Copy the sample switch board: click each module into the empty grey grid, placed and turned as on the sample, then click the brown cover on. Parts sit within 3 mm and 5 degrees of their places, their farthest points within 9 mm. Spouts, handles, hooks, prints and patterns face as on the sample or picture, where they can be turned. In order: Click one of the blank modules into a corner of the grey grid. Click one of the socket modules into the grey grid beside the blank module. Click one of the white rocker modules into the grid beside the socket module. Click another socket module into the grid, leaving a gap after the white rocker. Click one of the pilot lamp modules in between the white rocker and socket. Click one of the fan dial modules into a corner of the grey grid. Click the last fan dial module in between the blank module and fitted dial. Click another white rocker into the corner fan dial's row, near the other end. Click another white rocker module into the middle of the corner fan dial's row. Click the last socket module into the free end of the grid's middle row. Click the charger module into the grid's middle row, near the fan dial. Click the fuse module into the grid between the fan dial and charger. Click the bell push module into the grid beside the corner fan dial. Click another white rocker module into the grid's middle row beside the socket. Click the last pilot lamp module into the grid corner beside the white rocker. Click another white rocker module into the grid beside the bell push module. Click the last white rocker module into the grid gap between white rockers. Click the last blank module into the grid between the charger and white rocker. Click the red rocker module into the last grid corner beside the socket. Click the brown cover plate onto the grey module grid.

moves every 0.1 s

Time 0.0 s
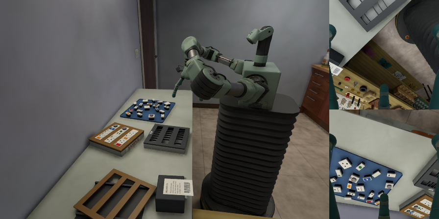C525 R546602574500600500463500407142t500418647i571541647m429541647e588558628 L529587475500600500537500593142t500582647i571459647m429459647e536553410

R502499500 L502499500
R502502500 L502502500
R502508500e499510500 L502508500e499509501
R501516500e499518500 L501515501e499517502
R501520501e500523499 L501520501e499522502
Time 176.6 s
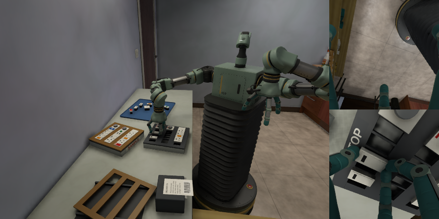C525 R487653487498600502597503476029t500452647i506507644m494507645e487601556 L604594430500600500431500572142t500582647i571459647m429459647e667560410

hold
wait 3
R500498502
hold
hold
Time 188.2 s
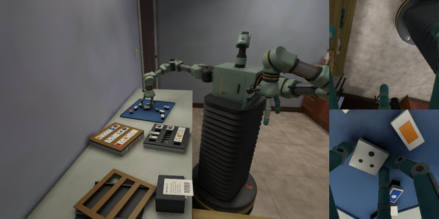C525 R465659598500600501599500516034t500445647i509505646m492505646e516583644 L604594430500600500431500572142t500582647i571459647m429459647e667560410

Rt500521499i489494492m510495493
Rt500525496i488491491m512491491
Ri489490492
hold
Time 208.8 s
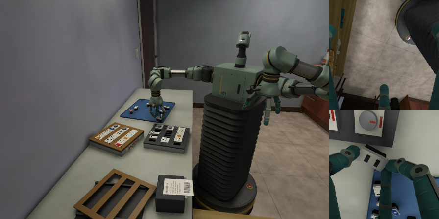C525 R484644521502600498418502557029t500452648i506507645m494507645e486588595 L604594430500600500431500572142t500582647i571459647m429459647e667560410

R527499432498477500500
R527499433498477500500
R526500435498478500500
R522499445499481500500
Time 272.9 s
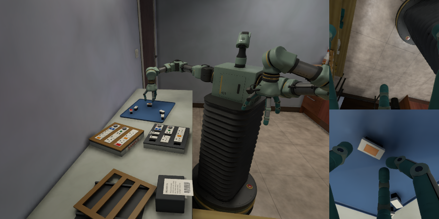C525 R469651612500600500598500479040t500441647i510506647m490506647e527587652 L604594430500600500431500572142t500582647i571459647m429459647e667560410

hold
R502508499
R502518499
R502524499
R502522500
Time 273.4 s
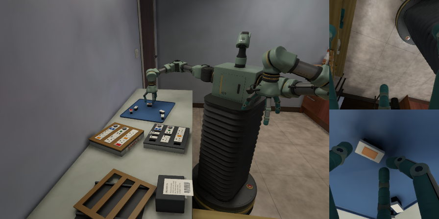C525 R469655611500600500598500479040t500440647i510506647m490506647e526587652 L604594430500600500431500572142t500582647i571459647m429459647e667560410

R501514500
R501507500
hold
hold
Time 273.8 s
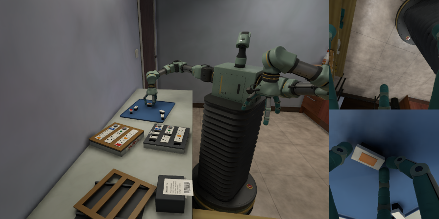C525 R469659611500600500598500479040t500440647i510506647m490506647e526587651 L604594430500600500431500572142t500582647i571459647m429459647e667560410

hold
Rt500513500i492495496m508495496
Rt500521500i489494493m511493493
Rt500519500m510494493
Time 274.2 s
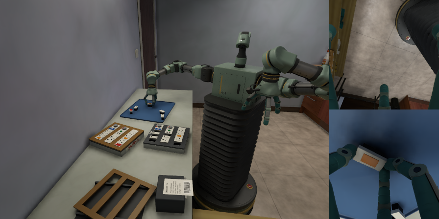C525 R469659611500600500598500479029t500448647i506505645m493505645e526587651 L604594430500600500431500572142t500582647i571459647m429459647e667560410

Rt500522498i489493492m512492491
Rt500525496i488491492
Ri489490492
Rt500522496
Ri489488491m511489492
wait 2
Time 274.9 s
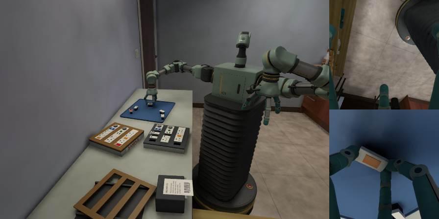C525 R469659611500600500598500479029t500451647i506507645m494507645e526587651 L604594430500600500431500572142t500582647i571459647m429459647e667560410

R502484500
R502470499
R502456491e498497498
R503453480
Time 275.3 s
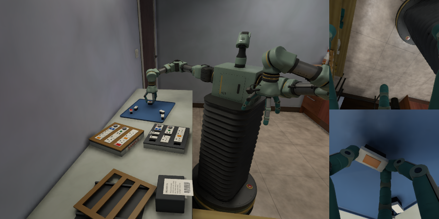C525 R469653611500600500598500479029t500451647i506507645m494507645e527586652 L604594430500600500431500572142t500582647i571459647m429459647e667560410

R504462461
R505476444
R506489432500501501500
R507496427
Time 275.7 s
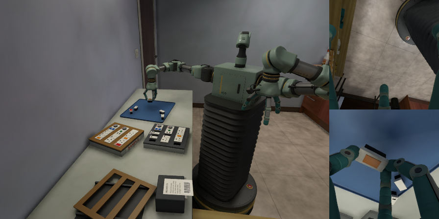C525 R470643596500600500598500479029t500452647i506507645m494507645e520586647 L604594430500600500431500572142t500582647i571459647m429459647e667560410

R507498426
R507499425
R507499425500501500500
R508500425
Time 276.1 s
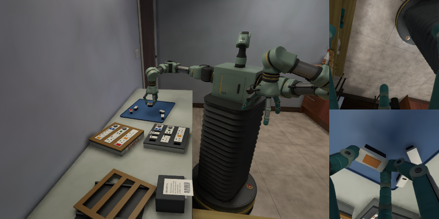C525 R473643572499600500597501478029t500452647i506507645m494507645e506585634 L604594430500600500431500572142t500582647i571459647m429459647e667560410

R508500425
R508500425500501501500e461498441 Le498500500
R507499425e464496438
R507499425
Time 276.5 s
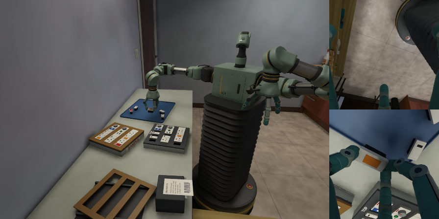C525 R475644548499600501597502477029t500452647i506507645m494507645e494585616 L604594430500600500431500572142t500582647i571459647m429459647e667560410

R507499425
R507500425
R507500425499501501500
R507500425
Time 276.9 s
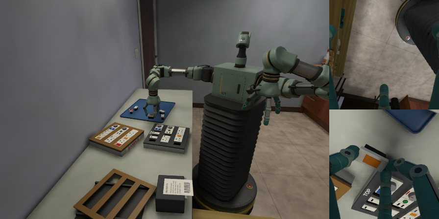C525 R477644524498600501597502476029t500452647i506507645m494507645e486585594 L604594430500600500431500572142t500582647i571459647m429459647e667560410

R507500426
R507500426
R507499426500501501500
R507499426
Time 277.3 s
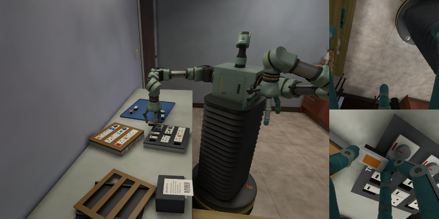C525 R480645501498600501597503475029t500452647i506507645m494507645e484585571 L604594430500600500431500572142t500582647i571459647m429459647e667560410

R507499426
R507500429
R507500439
R505499453499501501500
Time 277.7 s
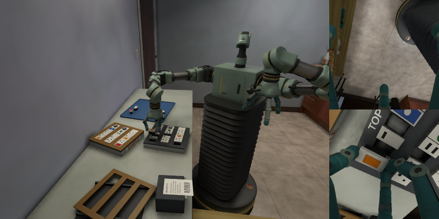C525 R482645477497600501597503475029t500452647i506507645m494507645e487585547 L604594430500600500431500572142t500582647i571459647m429459647e667560410

R503499472
hold
R501499497
hold
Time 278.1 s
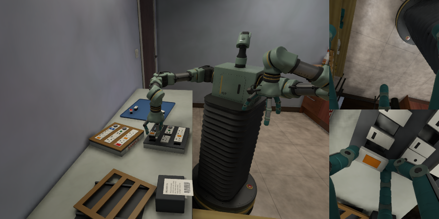C525 R483645470497600501596504474029t500452647i506507645m494507645e490585540 L605594430500600500431500572142t500582647i571459647m429459647e667560410

hold
hold
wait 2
R500499503
hold
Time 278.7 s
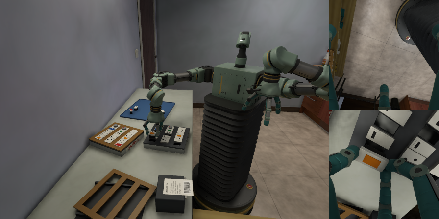C525 R483645470496600501596504474029t500452647i506507645m494507645e490585540 L605594430500600500431500572142t500582647i571459647m429459647e667560410

hold
hold
hold
R499504501501499500500
R499510501502499500500
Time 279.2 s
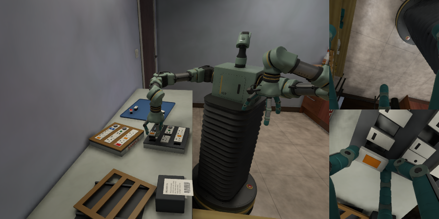C525 R483646470496600501597504474029t500452647i506507645m494507645e490586541 L605594430500600500431500572142t500582647i571459647m429459647e667560410

R499514501
R500515501
R500514502
R500513502
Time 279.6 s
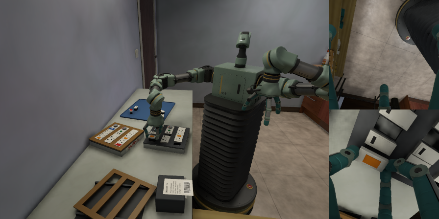C525 R482651470497600503597504475029t500452647i506507645m494507645e490588539 L604594430500600500431500572142t500582647i571459647m429459647e667560410

R501513502
R501512502
R501509502
hold
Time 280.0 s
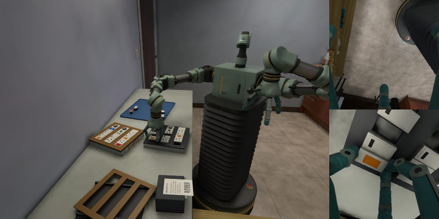C525 R483654470496600502597504475029t500452647i505507645m494507645e490590539 L605594430500600500431500572142t500582647i571459647m429459647e667560410

R500501501
R500498502
R500497502
hold
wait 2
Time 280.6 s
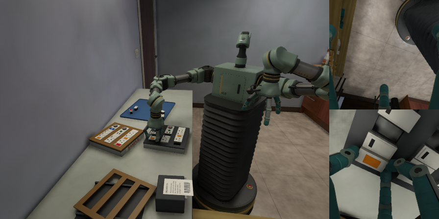C525 R482654470496600503597504475029t500452647i505507645m494507645e490590539 L604594430500600500431500572142t500582647i571459647m429459647e667560410

hold
Rt500483499i506504500m494504500
Rt500478498
Rt500478497i506504499m494504499
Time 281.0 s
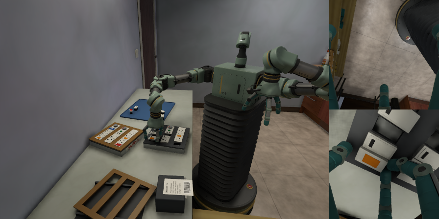C525 R482653470496600502597504475045t500435647i509509644m490509645e490590540 L605594430500600500431500572142t500582647i571459647m429459647e667560410

R500499501t500492499i505502501m495502501
Rt500506500i502499501m499498501
Rt500510501i500497502m500497502
Rt500509501
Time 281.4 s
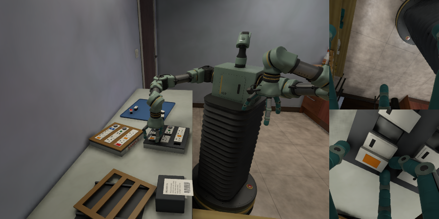C525 R482653470496600502597504475046t500438646i512509646m487508646e490590539 L604594430500600500431500572142t500582647i571459647m429459647e667560410

Ri499497501m501498501
Ri498495501m501499500
Ri498494501
Ri498493500
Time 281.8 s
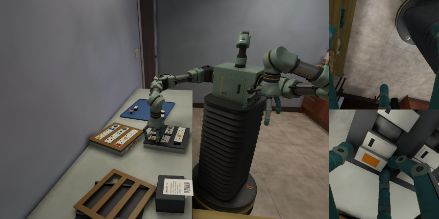C525 R483653470497600502597504475041t500441647i511507648m488507647e490590539 L605594430500600500431500572142t500582647i571459647m429459647e667560410

Ri499494498
Ri500495497
Ri503497498
R499497502i505498499
R501493502i504499498
R501488502
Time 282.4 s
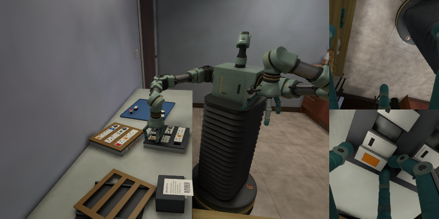C525 R483653470497600502597504475043t500441647i514507646m488507646e490590539 L604594430500600500431500572142t500582647i571459647m429459647e667560410

R500485502499500499500i500499499
R496486503i496499501
R490490505498500497500i496501501
R489495506498500497500
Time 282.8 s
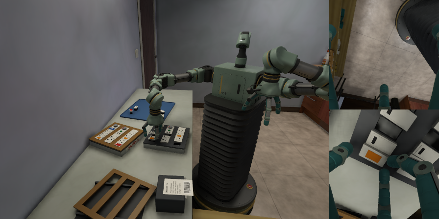C525 R482649471498600502597503475042t500442647i512506646m488507646e490588540 L605594430500600500431500572142t500582647i571459647m429459647e667560410

R491497505i499501500
hold
hold
hold
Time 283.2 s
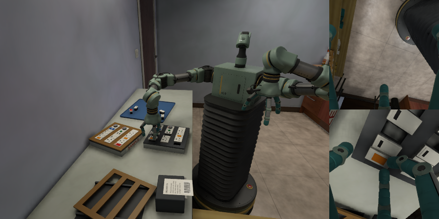C525 R479649471500600500597500475042t500442647i511507646m488507646e489588541 L604594430500600500431500572142t500582647i571459647m429459647e667560410

hold
Rt500521500i496497501m505497500
Rt500519501
Rt500518500
Rt500516500
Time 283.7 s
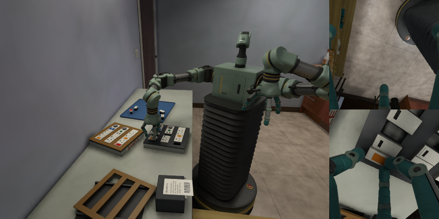C525 R479649471500600500597500475023t500460648i508505647m492505647e489588541 L604594430500600500431500572142t500582647i571459647m429459647e667560410

Rt500515499m501499500
hold
hold
hold
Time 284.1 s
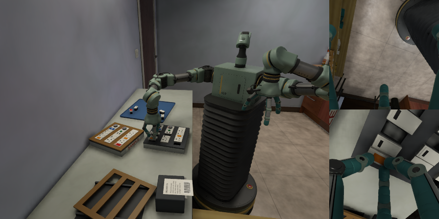C525 R479649471500600500597500475013t500475647i508504647m493504647e489588541 L604594430500600500431500572142t500582647i571459647m429459647e667560410

hold
R501503501
R501508501
R501513501
R501515502
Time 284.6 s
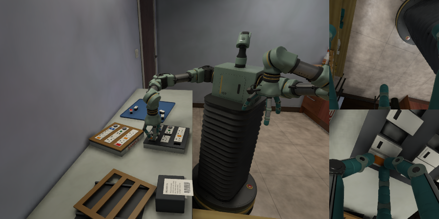C525 R479650471500600500597500475012t500475647i508504647m493504647e490589541 L605594430500600500431500572142t500582647i571459647m429459647e667560410

R501521502i499500499
R501527503t500502500i498500499m501500500
R501527503t500503500i497501499
Rt500504500i497502500m501501501
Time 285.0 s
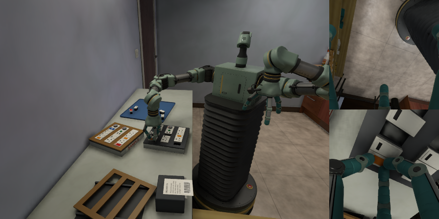C525 R480652471498600499597502475011t500475646i507503646m493504646e490590541 L605594430500600500431500572142t500582647i571459647m429459647e667560410

Rt500505500i497502501m501502501
R500523503501500498500i496502501m501502502
R501523503
Rt500499500i500500501m500500501
hold
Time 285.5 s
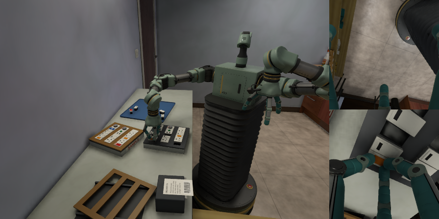C525 R480652471498600499597502474011t500476647i507504646m493504646e490590541 L605594430500600500431500572142t500582647i571459647m429459647e666560410

R501517503i501501501m499500501
R500504503t500501500i501502502m499501502
R501489507501501498500t500503501i501504503m499502503
R502474515501505499500t500504500i500504503m498504503
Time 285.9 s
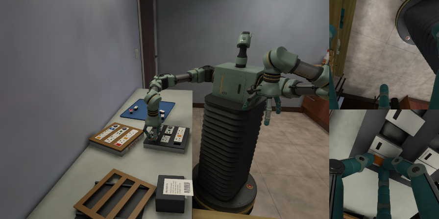C525 R480652471499600500597501474011t500475646i507503647m493503647e490590541 L604594430500600500430500572142t500582647i571459647m429459647e667560410

R505467526500511499500
R508469538499517500500t500499500i499498498m501499498
R510482547500521500500
R510492551500523500500t500498500
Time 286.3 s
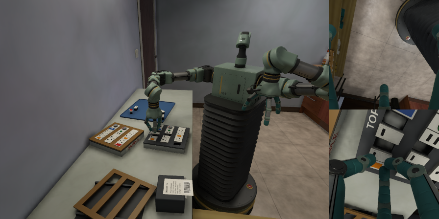C525 R481643481499600500592500460011t500477647i507504647m492504647e486585552 L605594430500600500431500572142t500582647i571459647m429459647e667560410

R509498551500524500500
R509499551500524499500
R509499551500524499500
R509499551500524499500
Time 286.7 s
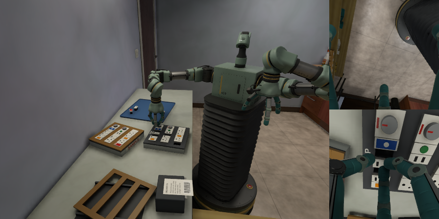C525 R484643497500600500578500437012t500476646i507504647m493504647e484587568 L604594430500600500431500572142t500582647i571459647m429459647e667560410

R510499551500524500500
R510499551501524500500
R510499551501524500500
R509499551501524500500
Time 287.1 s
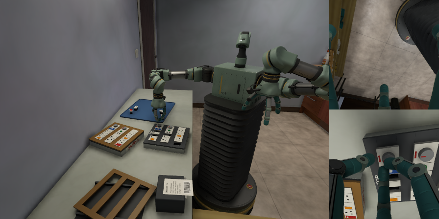C525 R486643513499600500559500419012t500476646i507504647m493504647e484589584 L604594430500600500431500572142t500582647i571459647m429459647e667560410

R509499551500524500500
R510499552500524500500
R510499552500524499500
R510499551500524499500
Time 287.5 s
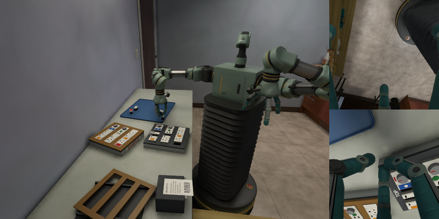C525 R489643530499600500535500406012t500476646i507504647m493504647e487590600 L604594430500600500431500572142t500582647i571459647m429459647e667560410

R510502550500524500500
R510508550500524500500
R509515543500520500500
R507522531501515500500
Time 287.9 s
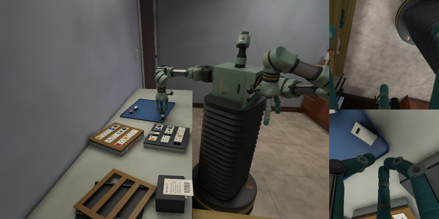C525 R491645545499600500509500400012t500476646i507504647m493504647e494590616 L604594430500600500431500572142t500582647i571459647m429459647e667560410

R504521518
R502514508
R501506503500501500500
hold
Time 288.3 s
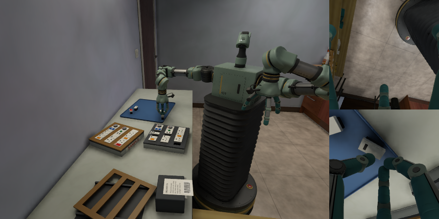C525 R492651550500600501502501400012t500476646i507504647m493504647e496591620 L604594430500600500431500572142t500582647i571459647m429459647e667560410

hold
hold
hold
R501499500
R501499499
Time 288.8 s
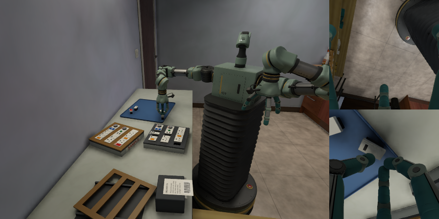C525 R492651550500600500502500400012t500476646i507504647m493504647e496591620 L604594430500600500431500572142t500582647i571459647m429459647e667560410

hold
R501499499
hold
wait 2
Rt500485501i503502500m497502500
